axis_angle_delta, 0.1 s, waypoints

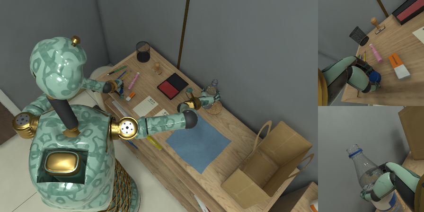R 389 -567 148, 91 -33 -26, -34 -94 0, 41, tips 12 13 104, 17 66 105, 2 67 105. L 453 -91 13, 3 -2 -100, -97 26 -3, 23, tips 12 -20 104, 18 -57 106, 3 -55 105. Camera -321 -291 1242, 49 -1 -87, 2 -100 3

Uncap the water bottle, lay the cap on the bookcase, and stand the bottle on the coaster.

right position: 0.2 -2.2 0.0; rotation: -0.08 0.16 -0.98 3.2; gripper: 2.7; thumb: 0.4 3.1 -0.8; index: 0.0 -1.8 -0.3; middle: 0.0 -1.2 -0.4
left position: 0.0 0.1 -0.1; rotation: -0.18 -0.88 0.44 0.1; gripper: 0.9; thumb: 0.3 -1.8 -0.5; index: -0.1 1.4 -0.4; middle: 0.1 0.4 -0.1
